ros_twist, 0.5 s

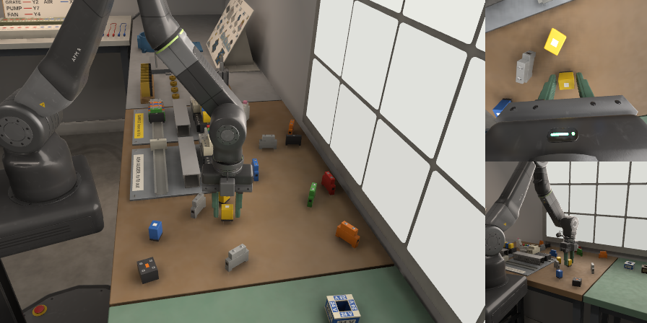R 437 -253 878, 0 0 -100, 91 -41 0, 40. Base. Camera 135 -936 1494, 37 76 -54, 90 -43 3

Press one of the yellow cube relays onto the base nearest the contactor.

twist: {linear: {x: 0.000, y: -0.001, z: 0.000}, angular: {x: 0.00, y: 0.00, z: 0.00}}
gripper: {position: 0.000}
cmd_vel: {linear: {x: 0.000, y: 0.000}, angular: {z: 0.000}}
